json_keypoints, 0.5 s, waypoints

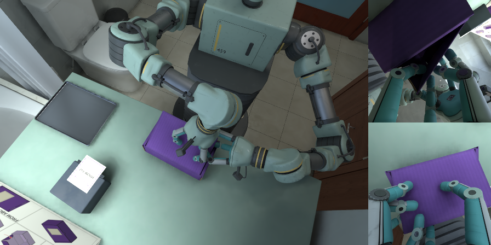R 493 -15 103, 10 -17 -98, -77 -64 3, 78, tips 0 -47 146, 33 13 144, -49 31 147. L 477 22 114, -1 -94 -33, 100 -4 7, 15, tips 0 18 144, 15 -7 144, -12 -4 142. Base. Camera 702 17 745, -38 -11 -92, -37 93 4
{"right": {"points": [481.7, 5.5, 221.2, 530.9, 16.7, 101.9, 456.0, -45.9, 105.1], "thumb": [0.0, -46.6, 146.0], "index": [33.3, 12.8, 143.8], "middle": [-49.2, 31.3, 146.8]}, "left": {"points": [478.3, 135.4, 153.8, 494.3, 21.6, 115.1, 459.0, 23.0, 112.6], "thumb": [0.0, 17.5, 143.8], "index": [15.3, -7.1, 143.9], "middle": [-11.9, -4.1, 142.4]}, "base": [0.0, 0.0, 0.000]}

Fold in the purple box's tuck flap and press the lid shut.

{"right": {"points": [482.6, -0.2, 219.3, 533.6, 19.8, 99.5, 451.3, -51.3, 102.0], "thumb": [0.0, -51.2, 146.9], "index": [42.2, 24.4, 146.7], "middle": [-48.7, 28.2, 146.5]}, "left": {"points": [478.9, 173.4, 155.2, 512.6, 59.1, 117.7, 443.4, 61.6, 112.2], "thumb": [0.0, 30.0, 147.1], "index": [31.6, -19.3, 146.8], "middle": [-26.6, -15.3, 146.8]}, "base": [-0.2, 0.0, 0.000]}
